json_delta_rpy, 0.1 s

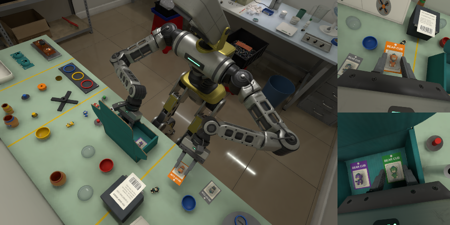R 495 -55 34, 47 3 -88, 7 -100 0, 47. L 460 285 107, 66 9 -74, 14 -99 0, 37. Base. Camera 751 366 833, -49 -34 -80, -70 70 13

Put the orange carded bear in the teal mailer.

{"right": {"position": {"x": -0.9, "y": 0.3, "z": 15.0}}, "left": {"position": {"x": 1.3, "y": -14.7, "z": 2.0}, "rotation": {"roll": -0.4, "pitch": 0.6, "yaw": -0.5}, "grip": 0.31}}
